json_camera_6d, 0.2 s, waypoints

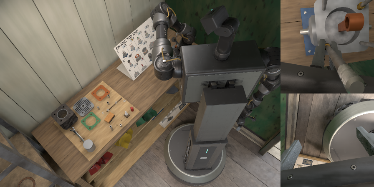R 778 231 1882, 9 52 85, -23 84 -49, 110. L 268 -281 1729, -10 17 98, 88 -44 17, 10. Base. Camera 2332, -9 -52 -85
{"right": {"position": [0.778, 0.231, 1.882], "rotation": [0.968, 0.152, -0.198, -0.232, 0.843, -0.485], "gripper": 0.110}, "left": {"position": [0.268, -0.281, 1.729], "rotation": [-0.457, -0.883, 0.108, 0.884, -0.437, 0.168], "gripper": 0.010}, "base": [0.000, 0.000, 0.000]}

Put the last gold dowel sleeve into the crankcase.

{"right": {"position": [0.778, 0.231, 1.882], "rotation": [0.968, 0.152, -0.198, -0.232, 0.843, -0.485], "gripper": 0.110}, "left": {"position": [0.269, -0.282, 1.729], "rotation": [-0.457, -0.883, 0.108, 0.884, -0.436, 0.168], "gripper": 0.022}, "base": [0.000, 0.000, 0.000]}
